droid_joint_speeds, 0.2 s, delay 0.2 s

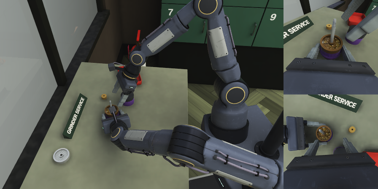R joints 14 17 -11 109 1 23 145, 488 -370 82, 46 5 -88, 11 -99 0, 77. L joints -30 81 5 61 77 31 57, 523 -333 15, 8 -91 -42, -100 -9 0, 68. Torso joints 502. Base. Camera 540 377 845, -15 -69 -71, -97 22 -1

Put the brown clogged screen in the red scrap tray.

[0.12, 0.20, 0.11, 0.00, 0.10, -0.18, -0.12, 0.30, 0.00, 0.00, 0.00, 0.00, 0.00, 0.00, 0.00, 0.47, 0.000, 0.000, 0.000, 0.00]
